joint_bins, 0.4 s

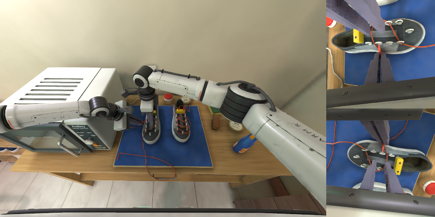R joints 77 -4 -86 62 73 -87 -25, 507 66 125, 6 0 -100, 100 2 6, 22. L joints 76 49 -103 104 -113 40 -22, 507 130 81, 33 -38 -86, -94 -13 -31, 4. Torso joints 361. Base. Head 0 49. Camera 148 0 608, 66 0 -75, 0 -100 0

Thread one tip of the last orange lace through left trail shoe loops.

126 125 127 123 127 131 126 19 129 124 130 129 125 132 134 1 128 128 128 128 128 128
